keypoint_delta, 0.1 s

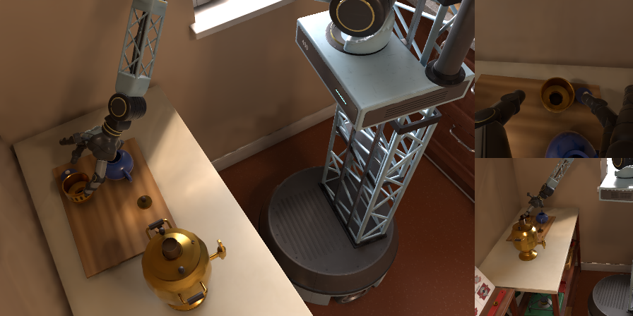R -525 1169 807, -63 70 -35, -49 0 87, 108, tips 0 -67 176, 30 125 157, 0 65 178, -30 125 157. Camera 2077, -3 81 59, 100 4 0

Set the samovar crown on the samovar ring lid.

R495503509501501497498500505t500500499i500500499m500500500r500500499
